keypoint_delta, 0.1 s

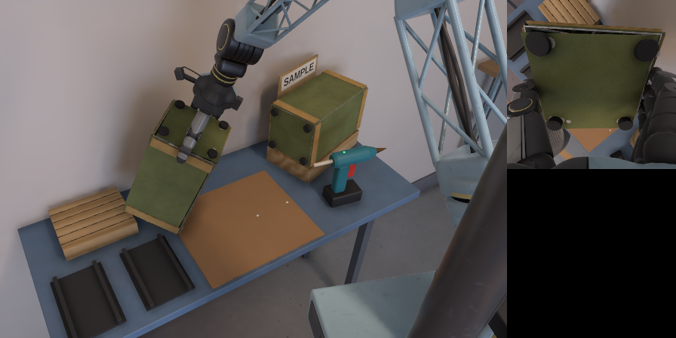R -129 682 927, -41 91 8, 19 0 98, 152, tips 0 -97 174, 30 94 176, 0 95 176, -30 94 176. Base. Camera 986, 2 65 76, 100 -3 0

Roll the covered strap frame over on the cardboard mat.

R519502496490496501490496501t500530510i500483506m500484505r500481507 B500500500
